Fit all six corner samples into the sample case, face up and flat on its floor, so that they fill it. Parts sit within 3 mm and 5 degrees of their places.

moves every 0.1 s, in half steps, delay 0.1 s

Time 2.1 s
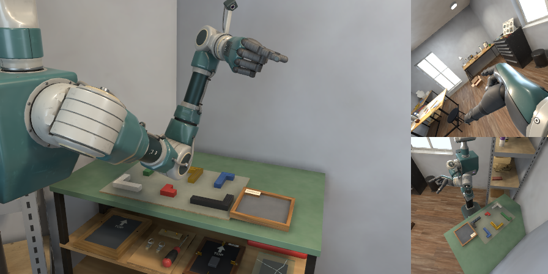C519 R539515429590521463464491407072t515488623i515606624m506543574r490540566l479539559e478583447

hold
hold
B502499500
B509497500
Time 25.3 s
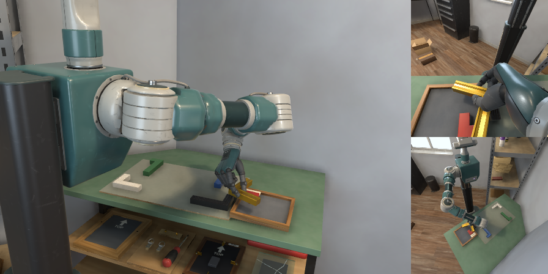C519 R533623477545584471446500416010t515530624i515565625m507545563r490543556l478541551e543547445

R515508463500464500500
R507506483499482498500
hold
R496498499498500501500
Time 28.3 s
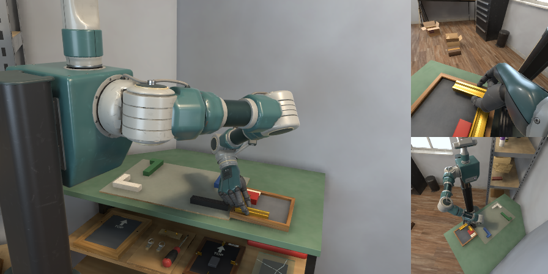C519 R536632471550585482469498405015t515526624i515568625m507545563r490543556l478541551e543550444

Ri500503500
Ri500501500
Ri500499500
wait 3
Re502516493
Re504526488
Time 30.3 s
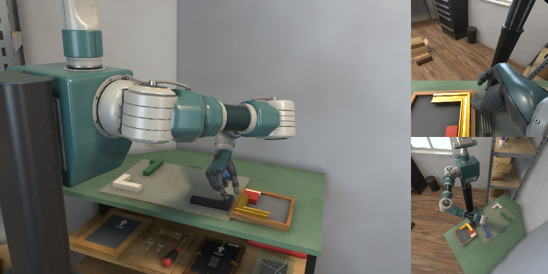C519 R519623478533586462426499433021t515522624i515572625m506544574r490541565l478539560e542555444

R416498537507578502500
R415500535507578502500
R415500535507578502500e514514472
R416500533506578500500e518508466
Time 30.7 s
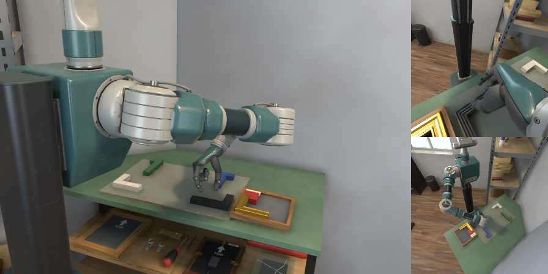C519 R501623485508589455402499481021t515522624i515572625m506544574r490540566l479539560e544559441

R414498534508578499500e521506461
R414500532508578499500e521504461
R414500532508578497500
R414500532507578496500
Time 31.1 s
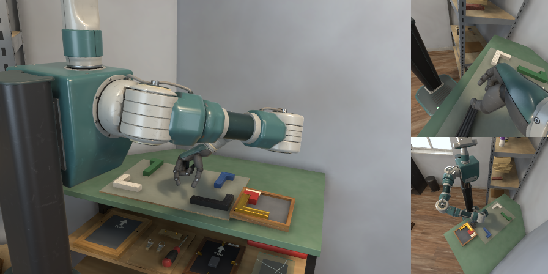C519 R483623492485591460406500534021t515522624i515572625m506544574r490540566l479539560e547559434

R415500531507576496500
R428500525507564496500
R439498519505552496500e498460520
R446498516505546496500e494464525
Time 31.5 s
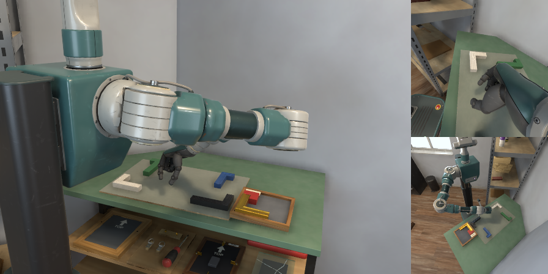C519 R467623499473593474433501574021t515522624i515572625m506544574r490540566l479539560e548554435

R446500514503544497500e489494523
R443500513503542497500e486536513
R444500515501544497500e480574505
R441504518502550495500e466604505
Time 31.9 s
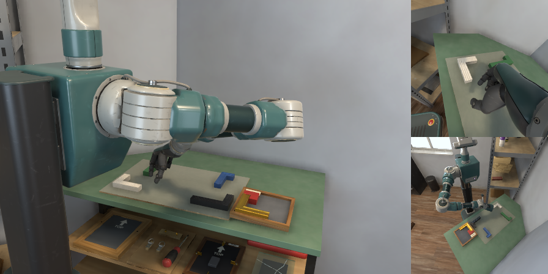C519 R457623502469594485458500591021t515522624i515572625m506544574r490540566l479539560e545559439

R429510522502560493500e439622521
R417516528502570493500e411618543
R412526532500574494500e388604557
R419530530500568494500e382584557
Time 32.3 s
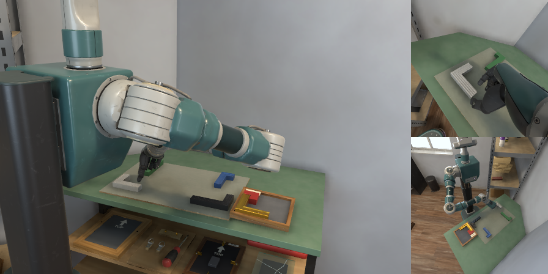C519 R442625508468595500500500600021t515522624i515572625m506544574r490540566l479539560e529582446

R439526521500552494500e404558541
R463518510501532496500e434532525
R484510503501516496500
hold
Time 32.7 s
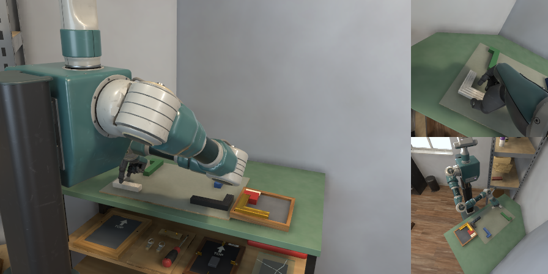C519 R432630512472596509532500595021t515522624i515572625m506544574r490540566l479539560e514590452

R497502499
hold
R497502499
R497508497
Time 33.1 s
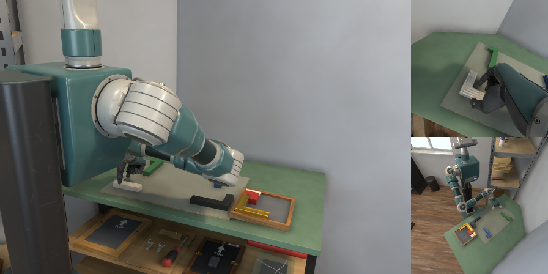C519 R432630512473596510533499594021t515522624i515572625m506544574r490540566l479539560e514590452

R497516497501500502500
R497520499
R500520500t500504500i500498500
R499516498t500505500i500497500
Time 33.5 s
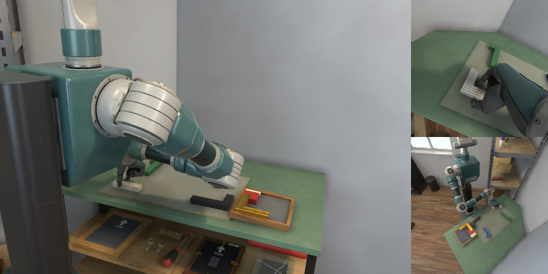C519 R431633512472596510533500594020t515523624i515572625m506544574r490540566l479539560e513592450

R497510499
R497504499t500504500i500497500
Rt500504500i500497500
Rt500504500i500497500
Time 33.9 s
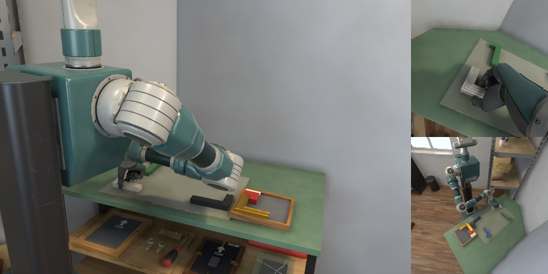C519 R431635512472596510533500594012t515529624i516568625m506544574r490540566l479539560e513592450

Rt500504500i500497500
Rt500499500i499497500
R498500501t500503499i500498499
Rt501509497i501492498m500500498r500500498l500500498
Rt501515496i502487497m500500497r500500497l501500497
R497498499t501515496i502486497m500500497r500500497
R497492499i502486496m500500497r500500497l501501497
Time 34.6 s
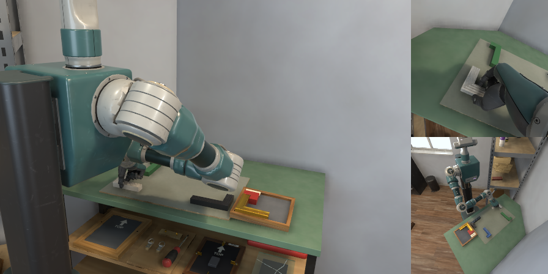C519 R431635512472596510533500594009t515531624i516566625m506544571r490540563l479539557e513592450

R497480499m500500497r500500497
R497466499m500500497r500500497l500500498e506482513
R503456497500498500500m500500497r500500497l500500498
R517452494500492500500
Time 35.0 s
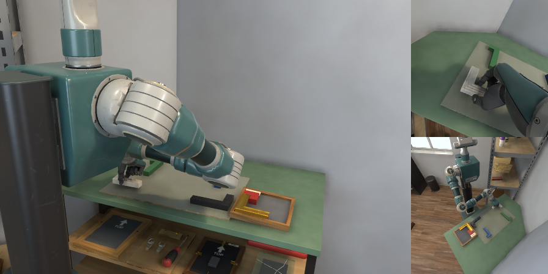C519 R432629512472595510533499595009t515531624i516566625m506544567r490540560l479540554e514590452

R540460488500484500500m500500497r500501497l500501498
R570472482500474500500
R595488474500466500500e606448434
R609494471502460499500m500501498r499501499l500501499e613436417
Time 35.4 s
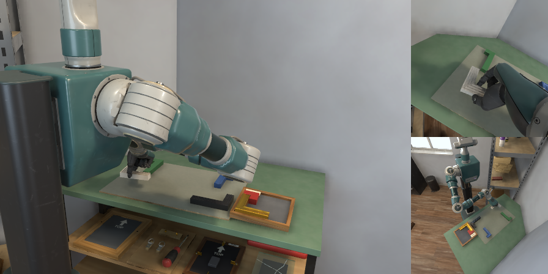C519 R444623509471596505517500599009t515531624i516566625m506544564r490541557l479541552e530582444

R612498470502458499500e606430407
R612498470500458500500e590424406
R612498468500458500500t502515495r500502499e575420409
R612498470501458502500e561412418
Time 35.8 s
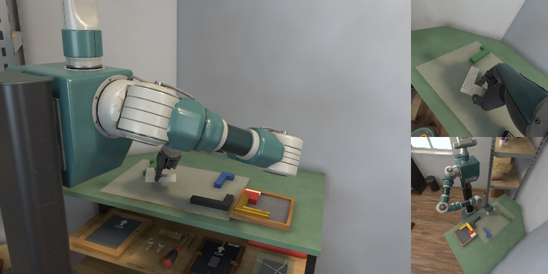C519 R468623502472596497487499599009t515531624i516566625m506545563r490542556l478542551e548567426

R610498471501460502500
R607496474503462501500
R602498476502464499500
R602500476500462500500
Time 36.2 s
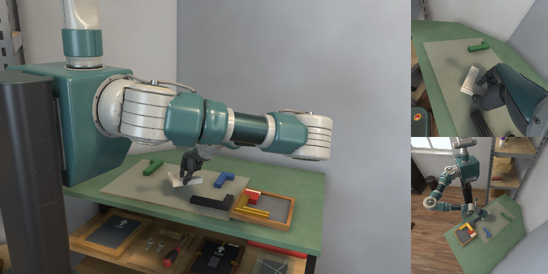C519 R491623496473596491461498592009t515532624i516566625m506545563r490543556l478542551e556553413

R602500471500460500500
R605498468500458500500
R607498468502458499500
R608498469503456501500
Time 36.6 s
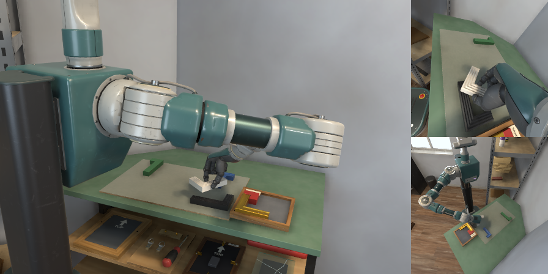C519 R513623490477596484437498577009t515532624i516567625m506545563r490543556l478542551e557555404

R608498469501456502500e499504509
R608498469500456500500e498498520
R608498469499458498500e497500528
R604504471499458498500e493508541
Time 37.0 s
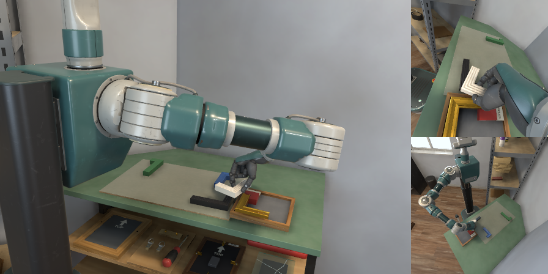C519 R536623484481596478417496556009t515532624i516567625m506545563r490543556l478542551e556556407

R598508473500460500500e490510550
R576512476500468500500e491506548
R549512483499478498500
R523506492
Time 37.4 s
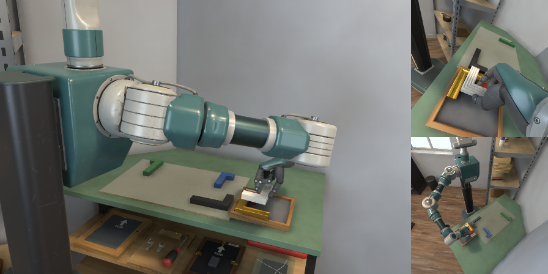C519 R554625480486596475407495535009t515532624i516567625m506545563r490543556l478542551e555557414

hold
R497500499
R497500499497498499500
hold
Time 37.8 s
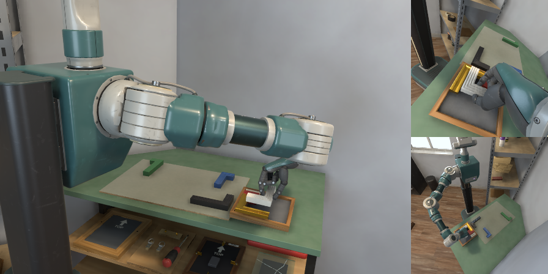C519 R554625479487596474406496534009t515532624i516567625m506545563r490543556l478542551e555557415

hold
R497508499
R499516496498502501500
R499518496t502513496
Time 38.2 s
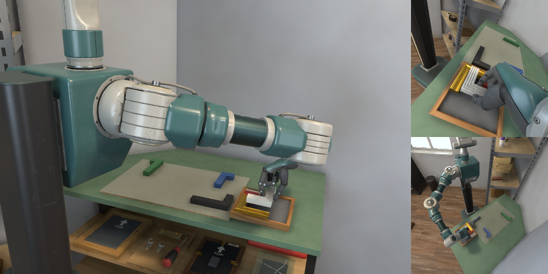C519 R554627479486595473406496534009t515532624i516567625m506545563r490543556l478542551e554558416

R497512499
R496508501500500500500
R496510499
R497514499
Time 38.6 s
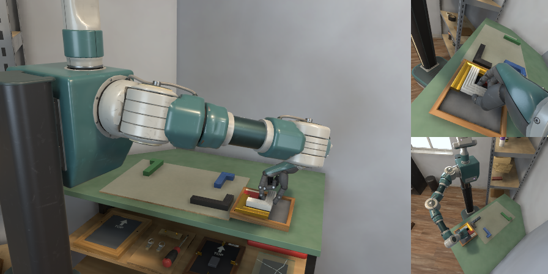C519 R554629479486595473406496535009t516532624i516566625m506545563r490543556l478542551e554559417

R497516499
R496516499
R496514499
R497508497
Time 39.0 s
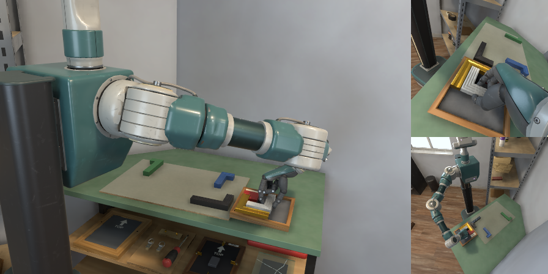C519 R554633479486595473406496535009t516532624i516566625m506545563r490543556l478542551e553561418

R497504497
hold
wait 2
R496496499
hold
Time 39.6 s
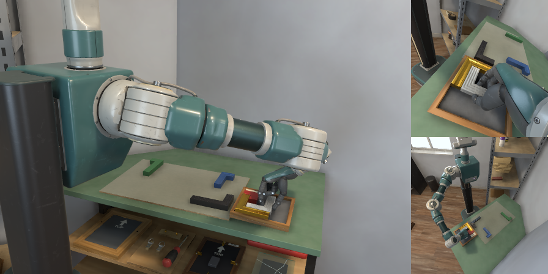C519 R554634479486595473406496535009t516532624i516566625m506545563r490543556l478542551e553562418

R495496498
R493498498500498500500
hold
R496500499t501510497i501489497
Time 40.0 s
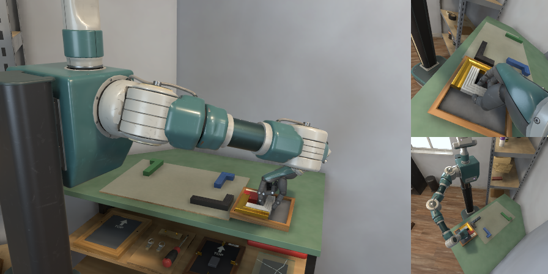C519 R554633479486595473406496534009t516532624i516566625m506545563r490543556l478542551e553562418

Rt500503499i500496499
Rt500499500i500501500
Rt500499500i500501500
Rt500499500i500502500
